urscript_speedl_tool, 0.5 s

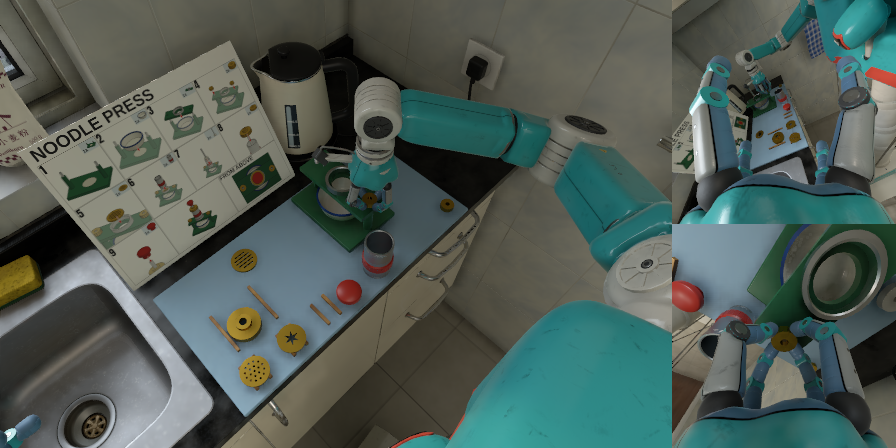R 53 660 491, 0 100 0, 78 0 62, 20, tips 0 -18 122, 18 0 122, 0 15 122, -15 0 123. L -252 430 22, 79 14 59, 60 -34 -73, 126, tips 0 73 123, 73 0 123, 0 -73 123, -73 0 123. Base. Camera 771, -1 83 55, 100 1 0

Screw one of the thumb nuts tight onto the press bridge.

speedl(in_tool([0.001, 0.000, 0.001, -0.01, 0.00, 0.20]), a=5) # right
rq_move(201) # right
set_thumb([0.000, -0.047, 0.023]) # right
set_index([0.066, 0.001, 0.040]) # right
set_middle([0.000, 0.063, 0.039]) # right
set_ring([-0.059, 0.001, 0.034]) # right
speedl(in_tool([0.000, 0.001, 0.000, 0.00, 0.00, 0.00]), a=5) # left
rq_move(0) # left
set_thumb([0.000, 0.000, 0.000]) # left
set_index([0.000, 0.000, 0.000]) # left
set_middle([0.000, 0.000, 0.000]) # left
set_ring([0.000, 0.000, 0.000]) # left
set_base([0.000, 0.000, 0.000])
